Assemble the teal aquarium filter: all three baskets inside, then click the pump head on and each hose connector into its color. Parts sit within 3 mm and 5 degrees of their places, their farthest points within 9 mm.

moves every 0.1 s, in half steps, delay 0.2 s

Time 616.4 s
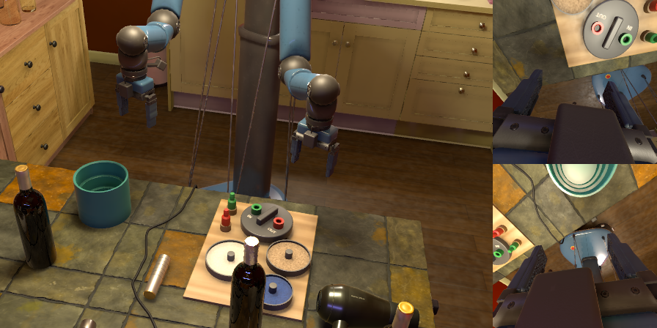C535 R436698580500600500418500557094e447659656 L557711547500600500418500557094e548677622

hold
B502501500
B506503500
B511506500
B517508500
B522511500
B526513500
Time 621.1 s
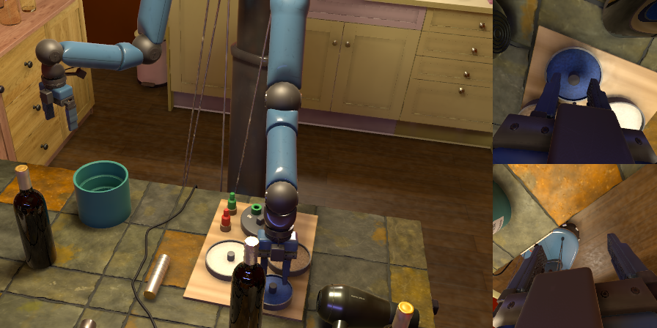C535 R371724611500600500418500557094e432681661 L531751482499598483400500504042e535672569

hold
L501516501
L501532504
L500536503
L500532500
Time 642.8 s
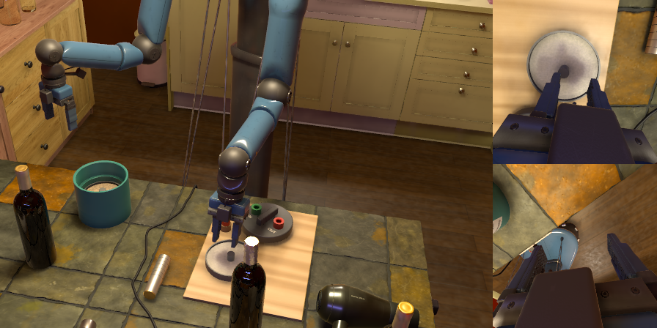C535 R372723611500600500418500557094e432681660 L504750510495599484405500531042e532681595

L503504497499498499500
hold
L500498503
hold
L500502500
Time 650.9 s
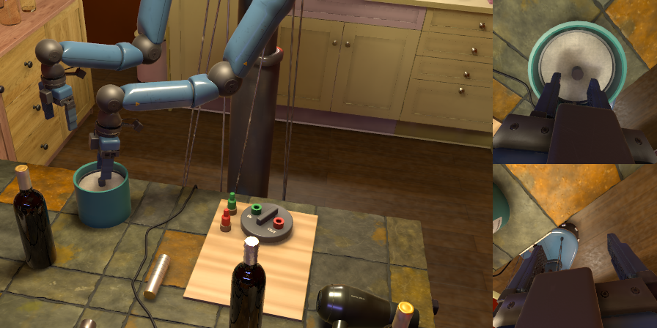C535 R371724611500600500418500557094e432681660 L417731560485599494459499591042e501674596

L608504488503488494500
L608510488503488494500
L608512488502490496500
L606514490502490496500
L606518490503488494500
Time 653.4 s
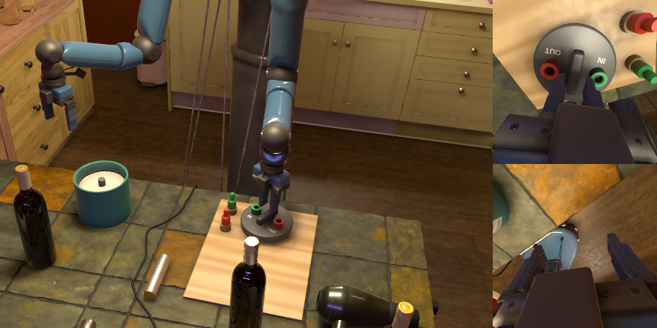C535 R371724611500600500418500557094e432681660 L530747547500600500427500568029e539682626

L500534500
L500538500
L500532500
L500522500
L500512500
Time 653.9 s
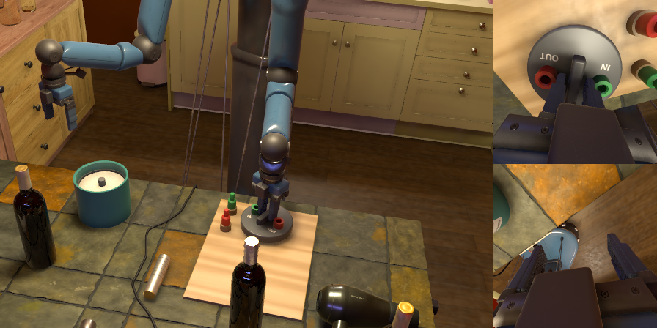C535 R372724611500600500418500557094e432681660 L530755547500600500427500568029e539683625

hold
hold
L500498500500500500471
hold
hold
hold
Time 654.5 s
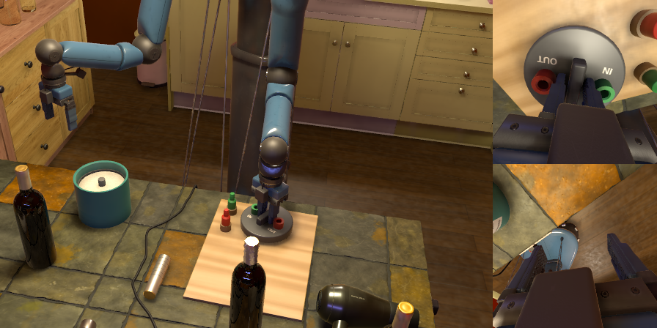C535 R371724611500600500418500557094e432681660 L530757547500600500427500568023e539683625

hold
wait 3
L501486499500504500500
L501470499500510500500
L503452494500518500500
L504438493500528500500
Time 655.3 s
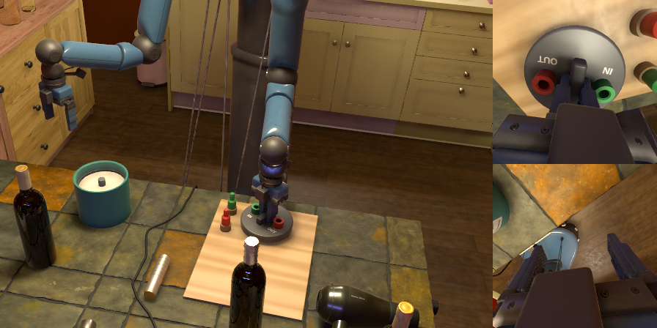C535 R372724611500600500418500557094e432681660 L530755547500600500429500570018e539683625

L502432490500534500500
L495432489500536500500
L480436494500536500500
L466442499500536500500
L452456505500536500500
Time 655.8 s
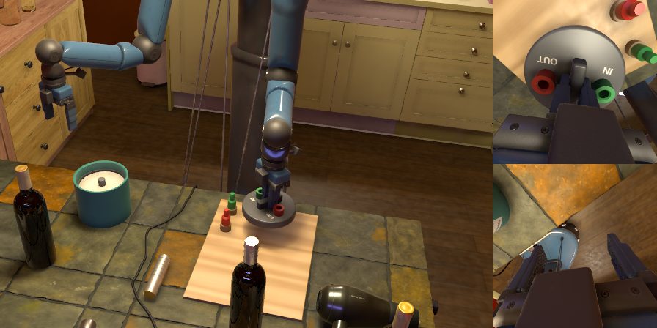C535 R372724611500600500418500557094e432681660 L530738544500600500452500587018e539683624

L442468509500534500500
L436478511500534500500
L433484511500536500500
L432490513500536500500
L432492513500536503500
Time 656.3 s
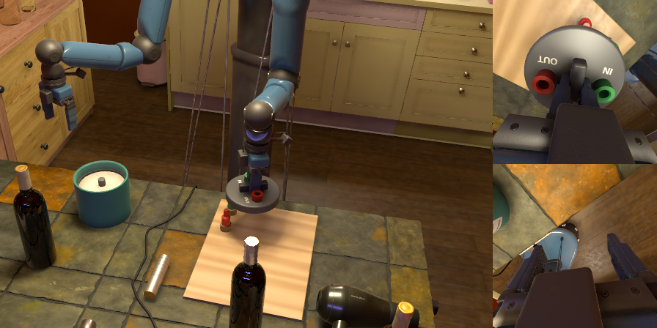C535 R371724611500600500418500557094e432681660 L515729546500600500484500599018e540683621

L432494513500536503500
L433494511500536500500
L433494511500536500500
L433492511501536501500
L432492510501534501500
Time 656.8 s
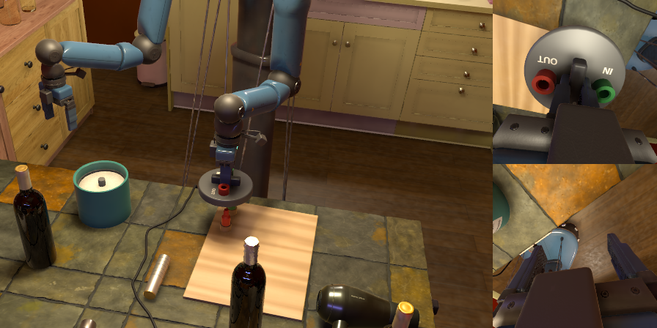C535 R372724611500600500418500557094e432681660 L496728550500600500519500598018e539683615

L431490508500534500500
L432490510500536500500
L433490508499536501500
L432488507499536501500
L432488507501536501500
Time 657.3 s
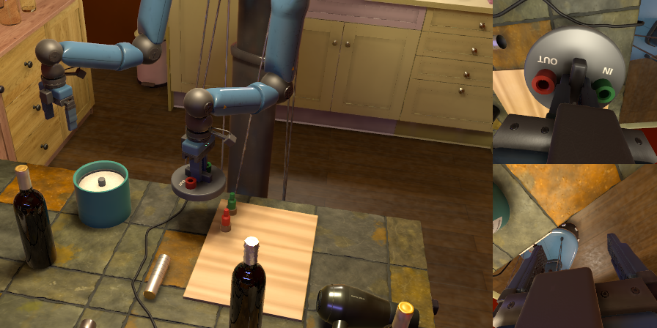C535 R371724611500600500418500557094e432681660 L475726553500600500554500584018e532683607

L432488507501536501500
L433490508500534500500
L433488508500534500500
L432488507500536500500
L432488507500536500500
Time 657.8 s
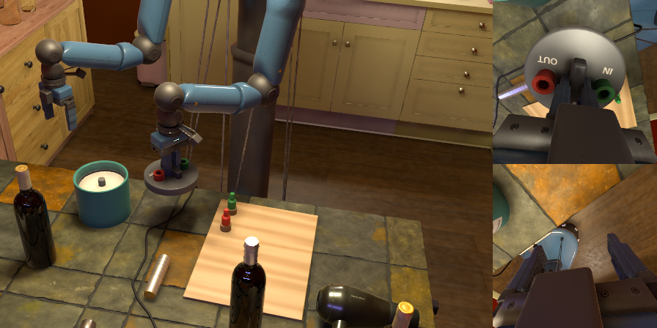C535 R371724611500600500418500557094e432681660 L456723555500600500579499561018e520681600

L432490507499536501500
L432490507500536503500
L432490507501536501500
L433492508500534500500
L433494508500534500500
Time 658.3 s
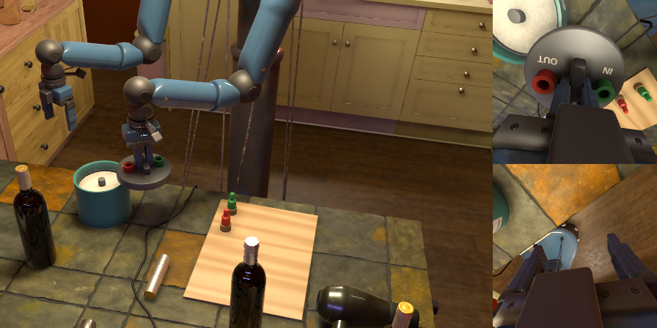C535 R371724611500600500418500557094e432681660 L437722556500600501595500530018e506676595

L432494510500536500500
L432494510499536501500
L436498509500534503500
L442502509501532501500
L456504509500524500500
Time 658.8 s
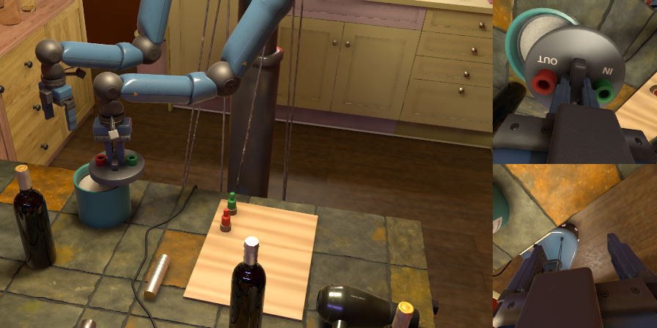C535 R371724611500600500418500557094e432681660 L420721559500600500600500499018e491668592

L470504506499516501500
hold
L499498501500502500500
hold
L500496500
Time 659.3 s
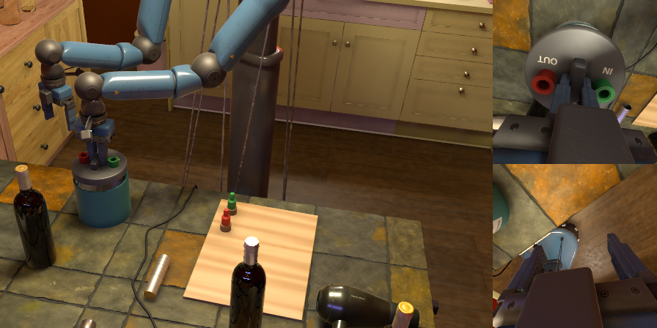C535 R371724611500600500418500557094e432681660 L411723560500600500599500483018e485664591

hold
L500498500
L500508500
L503516500
L503518500
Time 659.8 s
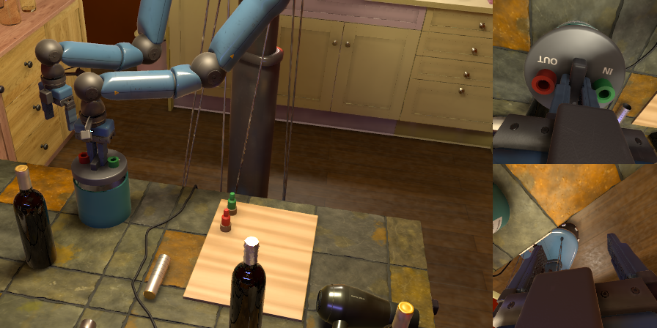C535 R371724611500600500418500557094e432681660 L411724560500600500598500483018e485663591

L500518500
L500520500
L500522500
L501526501
L501534501
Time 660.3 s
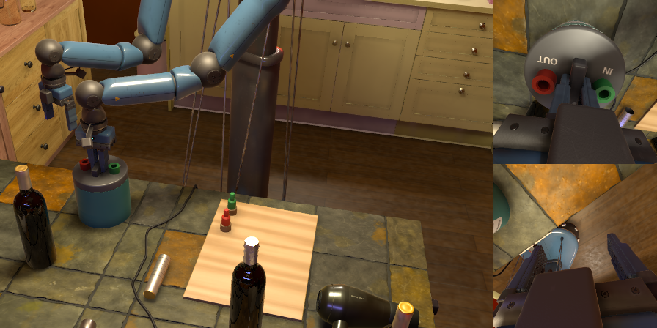C535 R372723611500600500418500557094e432681660 L411728560500600501598500483018e484663590

L501538501
hold
L503530500
L503518500
L501506501
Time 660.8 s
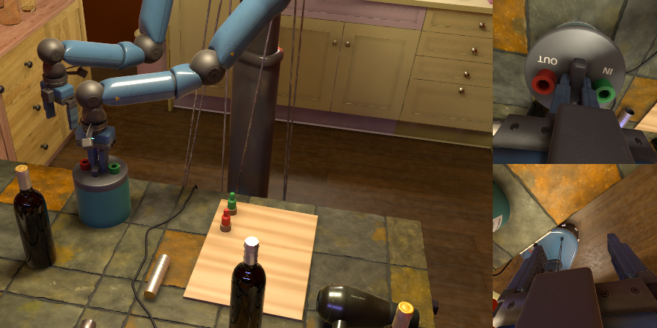C535 R372723611500600500418500557094e432681660 L411728560500600501599500483018e484662590

L501496501
L501494501
hold
hold
hold
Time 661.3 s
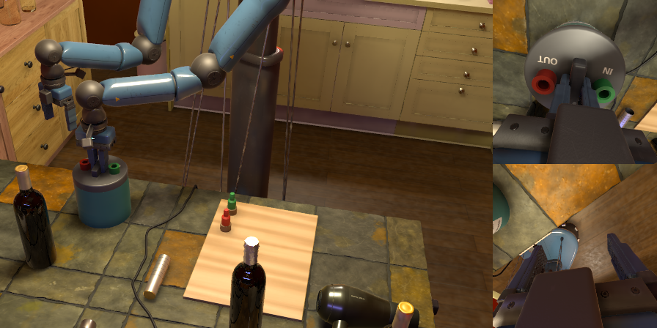C535 R371724611500600500418500557094e432681660 L411728560500600501599500483018e485664591

L501496501500500500500
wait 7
L501496501500500500511
L501498501
hold
hold
hold
hold
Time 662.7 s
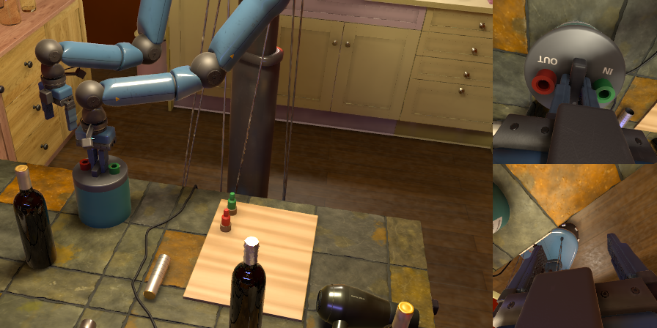C535 R371724611500600500418500557094e432681660 L411728560500600501599500483029e485663591

hold
L500490500
L500470500
L506458500500498500500
L516460499500494500500
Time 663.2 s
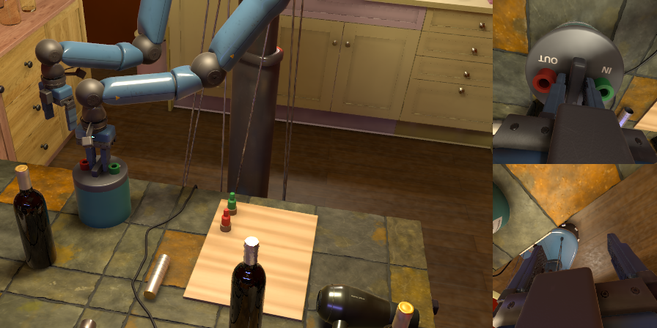C535 R371724611500600500418500557094e432681660 L411724560500600500599500483029e485664591

L538468494500486500500
L565480487500478500507
L588492482500470500500
L601502481500466500500
L604510481501466499500
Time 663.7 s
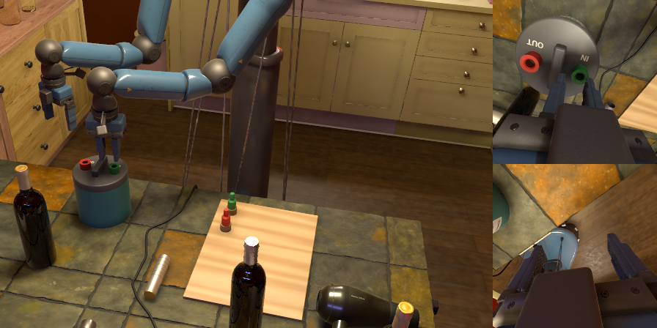C535 R371724611500600500418500557094e432681660 L425718558499600500600501499029e496671592

L604518481501466499500
L601526481499466499500
L598534481499466499500
L597536482501468499500
L597538482501468499500
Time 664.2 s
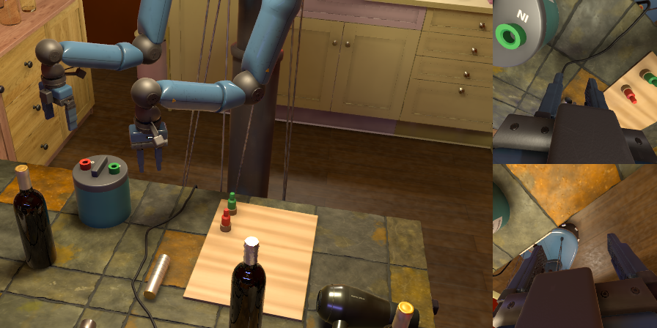C535 R371724611500600500418500557094e432681660 L453724552499600500595501532036e517680598

L597536482499466499500
L597536482499466499500
L597534482500466500500
L598532481500466500500
L594528482499468499500
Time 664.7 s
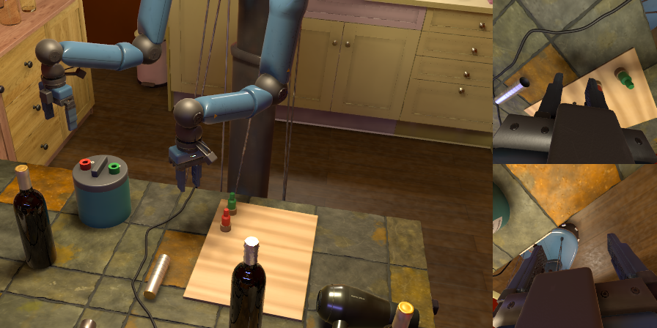C535 R372724611500600500418500557094e432681660 L480734547499600501580500560036e532683607

L587526483499470499500
L568524487499476499500
L543524492500484497500
L521518496500492497500
L506506497500496500500
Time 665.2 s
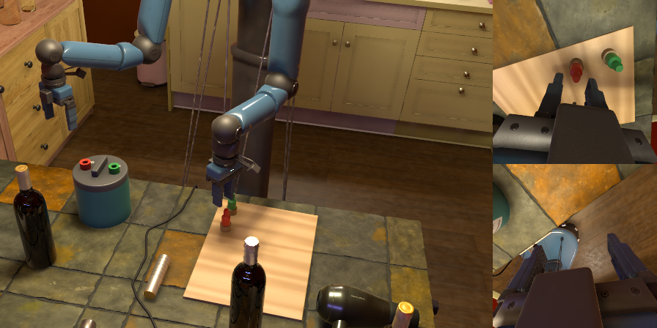C535 R372723611500600500418500557094e432681660 L500742543500600501562500579036e538683614

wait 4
L500500500
hold
hold
L500502500
L500512500
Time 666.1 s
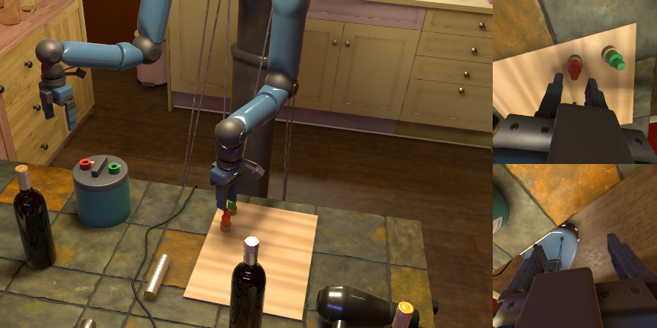C535 R371724611500600500418500557094e432681660 L501742543500600500561500579036e538683614

L500522500
L500532500499500499500
L500536500
L500532500
L500522500
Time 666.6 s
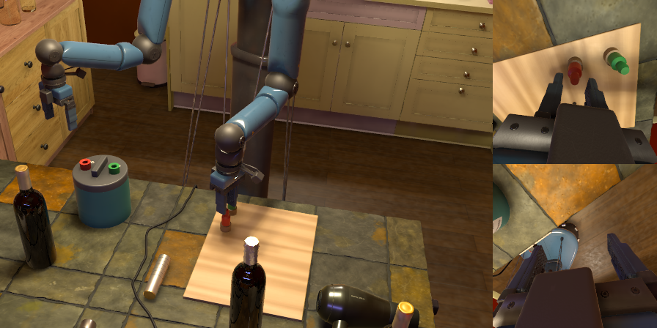C535 R372724611500600500418500557094e432681660 L501748543500600500561500579036e538683613

L500510500
hold
L500500500
L500500500500500500464
hold
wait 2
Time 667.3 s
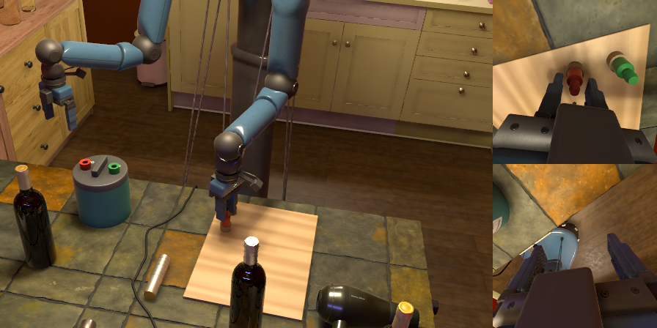C535 R372724611500600500418500557094e432681660 L501752543500600500561500579036e538683613

hold
hold
hold
hold
L500482500
L499464501
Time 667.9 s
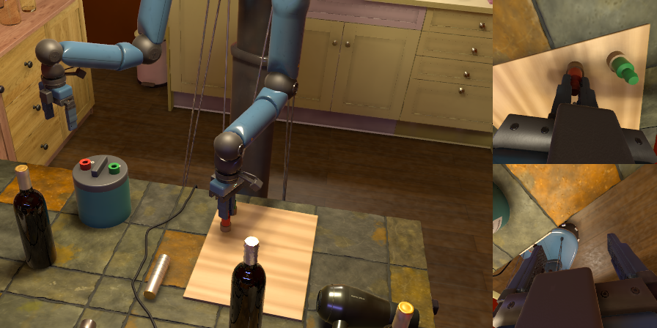C535 R371724611500600500418500557094e432681660 L501752543500600500561500579015e538683613

L489458503
L473458506
L446458510
L423456512
L411454516
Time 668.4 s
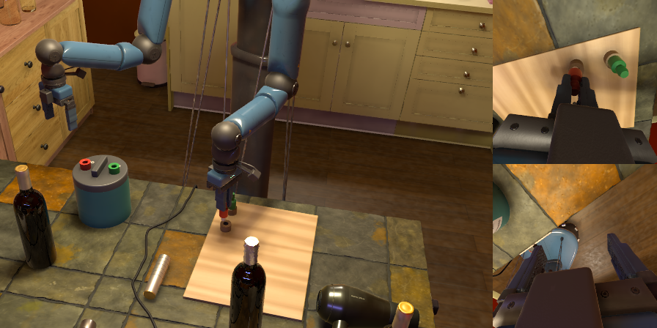C535 R372723611500600500418500557094e432681660 L494741544500600499561500579015e537683612

L408452516
L409450518
L411446516
L411444516
L411446516
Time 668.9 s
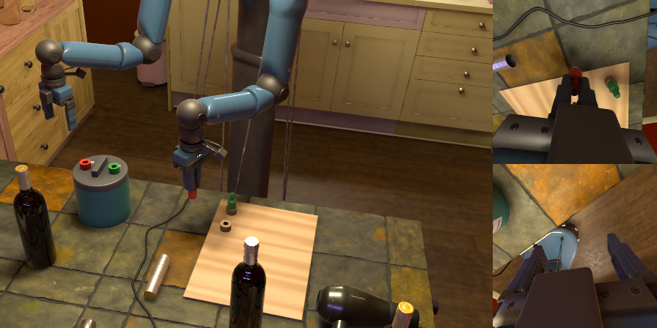C535 R371724611500600500418500557094e432681660 L472729548501600499561500579015e527682603

L411448516
L411448516
L409450518
L406454518
L405460516
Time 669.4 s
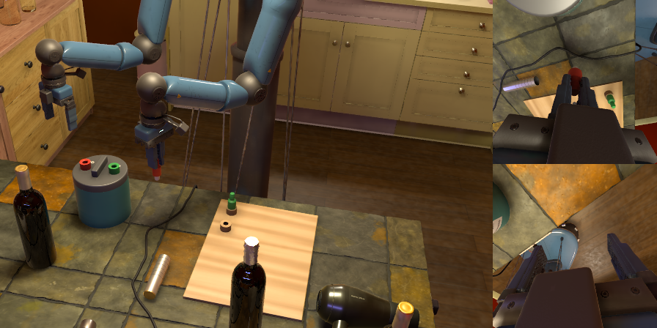C535 R371724611500600500418500557094e432681660 L444713554501600500561500579015e509677595

L403466518
L401476520
L398486520
L402500519
L411508516
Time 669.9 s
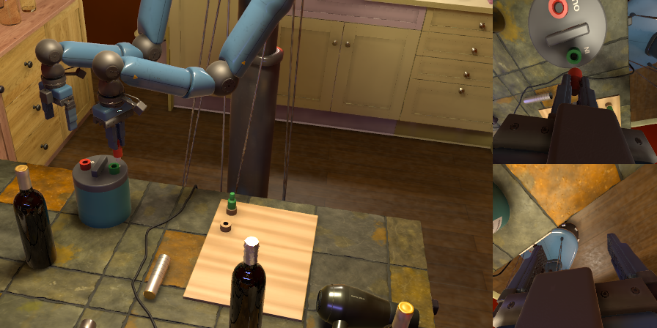C535 R371724611500600500418500557094e432681660 L417705559501600500561499579015e487665591

L433512514
L456514509
L480510502
hold
hold
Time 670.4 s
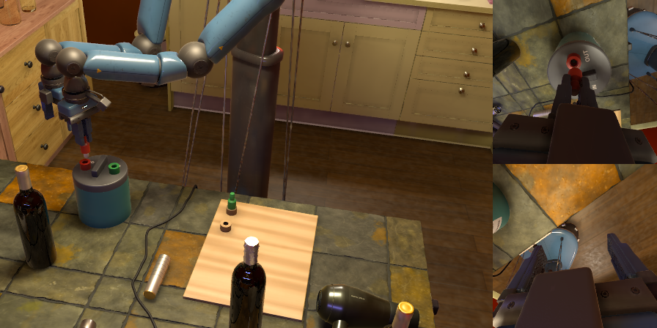C535 R371724611500600500418500557094e432681660 L401708562501600500561500579015e475655590

hold
L500510500
L500520500500500503500
L501522501
L501520501
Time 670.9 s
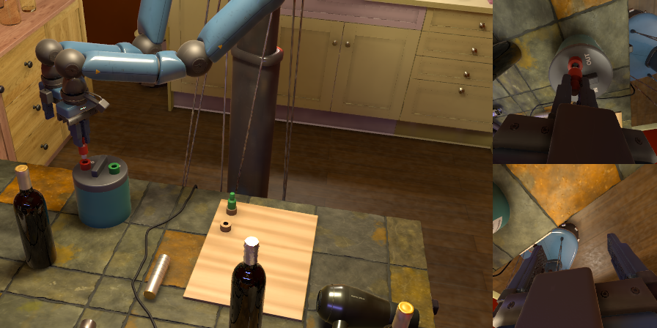C535 R371724611500600500418500557094e432681660 L401710562500600500561500579015e476655590

L501522501
L500524500
L501530499
L501532499
L503540500
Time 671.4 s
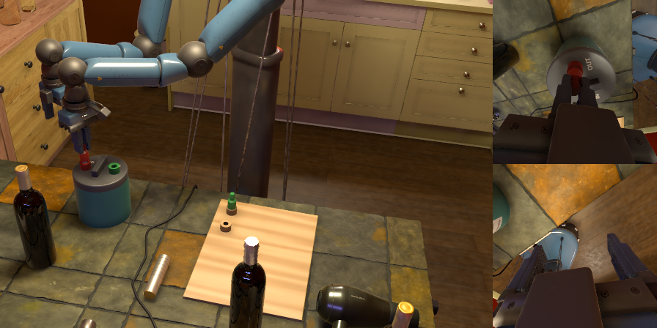C535 R372723611500600500418500557094e432681660 L401715562499600500561501579015e476655590

L503544500
L503544500
hold
L503534500
L503522500
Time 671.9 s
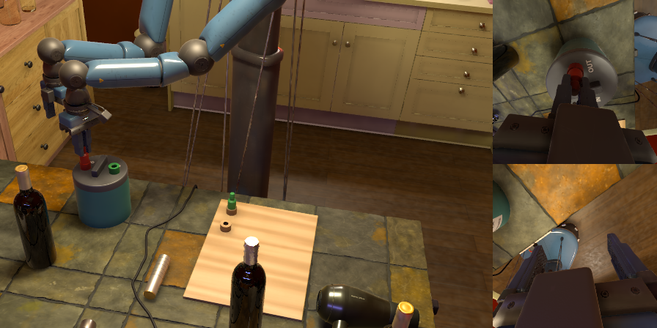C535 R373723612500600500418500557094e432681660 L401716562497600499561502579015e476655590

L503510500
L503500500
L503496500
hold
L501496501500500497500
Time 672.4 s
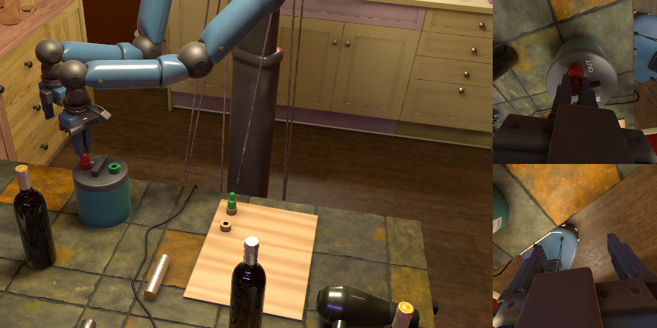C535 R371724611500600500418500557094e432681660 L401716562499600500561501579015e477656590

hold
hold
L500498500500500500500
hold
hold
hold
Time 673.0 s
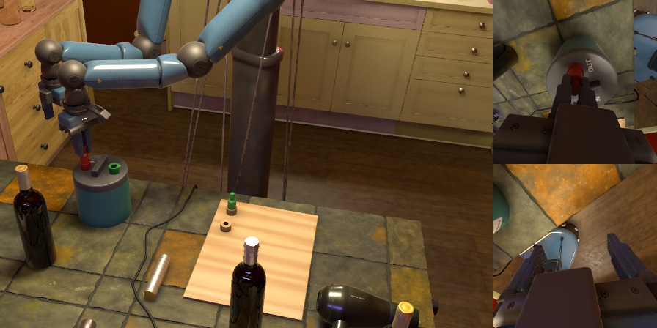C535 R371723611500600500418500557094e432681660 L401716562499600500561501579015e476656590

hold
hold
hold
hold
L500500500500500500522
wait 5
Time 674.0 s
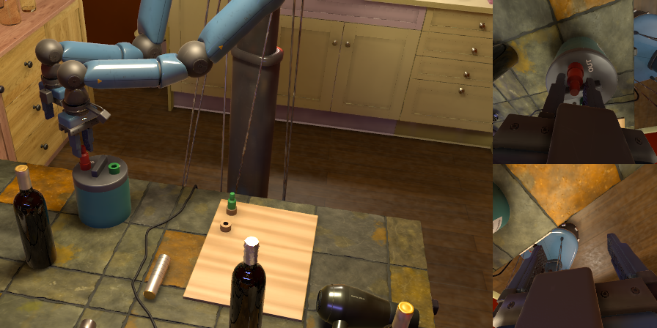C535 R371724611500600500418500557094e432681660 L401716562499600500561501579037e476655590

hold
L501486501
L501468501
L508460500
L520460500
L544472500
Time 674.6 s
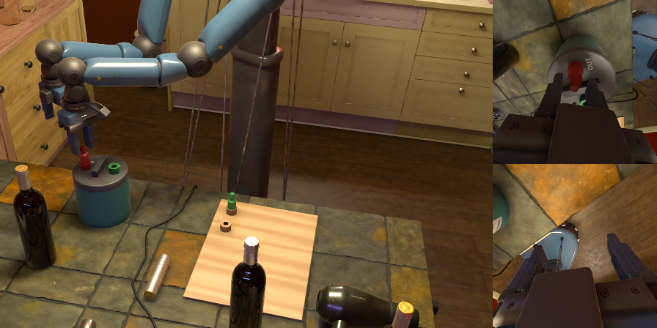C535 R371724611500600500418500557094e432681660 L401711562499600500561501579037e477656590

L572486500
L593502499
L605516499
L605530499
L603538501
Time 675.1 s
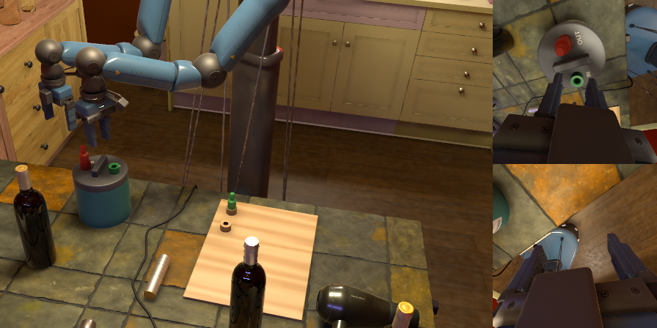C535 R371724611500600500418500557094e432681660 L421708562499600499561501579037e493669593

L600540501
L599542499
L599544499
L599544499
L599542499
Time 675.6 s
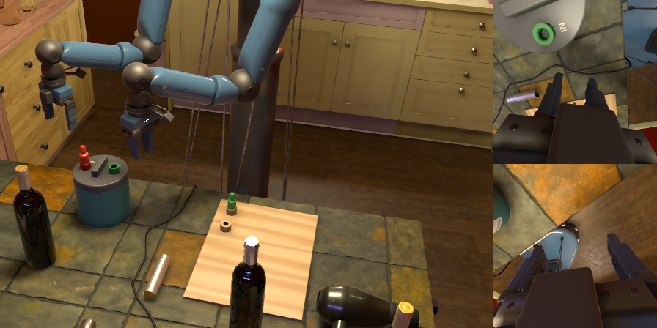C535 R371724611500600500418500557094e432681660 L449719562499600500561501579037e517680601

L599540499
L600540501
L600538501
L600536501
L602534499
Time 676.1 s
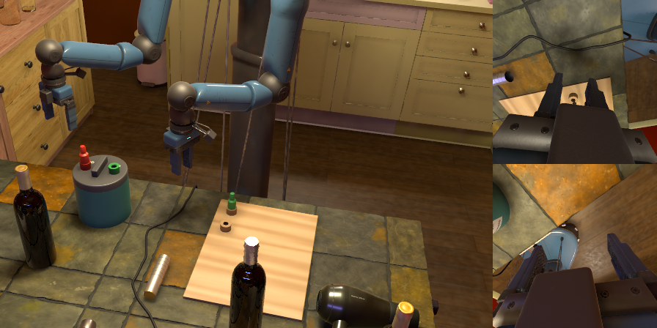C535 R372724611500600500418500557094e432681660 L477730561499600500561501579037e538683613

L598532498
L591530499
L569528500
L544528500
L521520499
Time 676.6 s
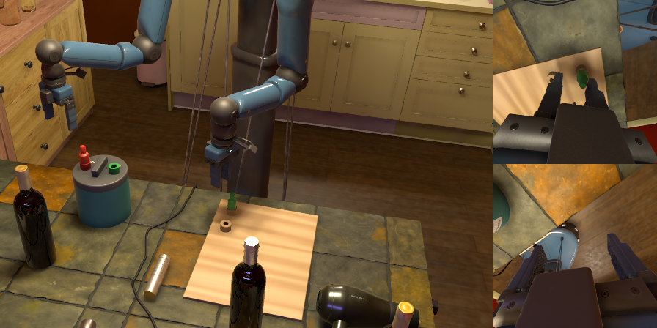C535 R372723611500600500418500557094e432681660 L502739561499600500561501579037e547682627

L508508500
hold
L500500500
hold
L500506500501500499500
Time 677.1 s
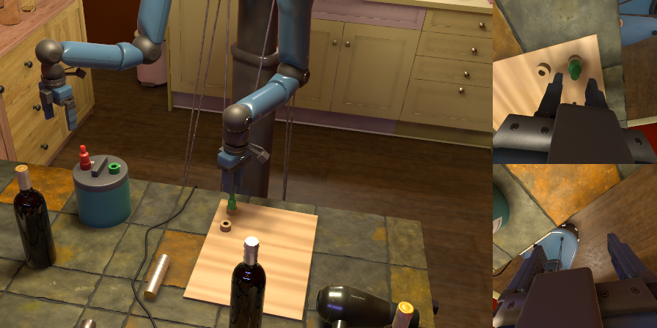C535 R371724611500600500418500557094e432681660 L505742561499600500561501579037e548681629

L500518500
L499530499
L499536499
L500534500
L500526500
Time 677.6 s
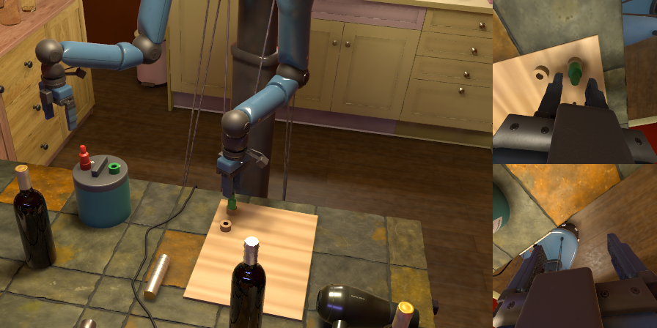C535 R371724611500600500418500557094e432681660 L505749561500600501561500579037e547682628

L500516500
hold
hold
L500498500499500499464
hold
